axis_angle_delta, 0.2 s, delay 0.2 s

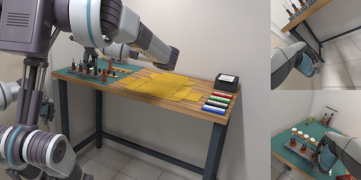R 591 55 904, 1 21 -98, 98 -19 -3, 18, tips 24 31 133, 25 85 135, 8 54 93. L 274 169 688, 0 0 -100, -100 0 0, 20, tips 22 -38 153, 30 -78 154, 6 -78 154. Base. Camera -753 -479 1333, 92 16 -36, 19 -98 6

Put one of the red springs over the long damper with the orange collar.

right position: 0.3 -0.3 8.0; rotation: -0.81 0.55 0.21 0.1; gripper: 1.9; thumb: 0.0 -0.1 0.0; index: 0.0 0.2 0.0; middle: 0.0 0.0 0.0
left position: 0.0 0.0 0.0; gripper: 2.0; thumb: 0.0 0.0 0.0; index: 0.0 -0.1 0.0; middle: 0.0 0.0 0.0
base: 0.0 0.0 0.0
